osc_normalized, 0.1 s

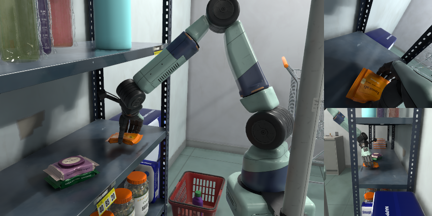R 254 459 866, 8 22 -97, 97 -23 3, 68, tips 15 5 124, 21 88 125, 4 87 125, -12 85 122, -28 85 109. Camera -843 396 1284, 96 -7 -27, -7 -100 2

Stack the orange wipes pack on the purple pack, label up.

[0.002, -0.001, 0.002, 0.000, 0.000, 0.000, -0.09, 0.000, 0.000, 0.000, 0.000, 0.000, 0.000, 0.000, -0.006, 0.000, 0.000, 0.000, 0.000, 0.000, -0.006, 0.000]
